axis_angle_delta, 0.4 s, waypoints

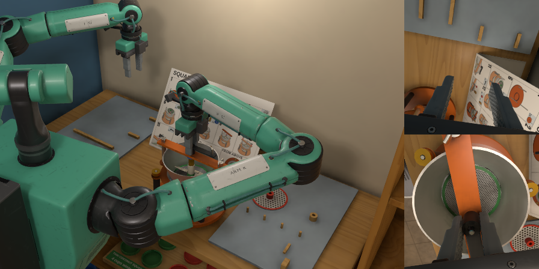R 477 -189 218, 0 0 -100, 99 -13 0, 21. L 656 117 322, 1 0 -100, 99 -14 1, 47. Base. Camera -575 -683 1108, 74 33 -58, 42 -91 3

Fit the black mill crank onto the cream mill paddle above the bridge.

right position: 0.0 0.0 -0.2; gripper: 0.0
left position: 0.0 0.0 0.0
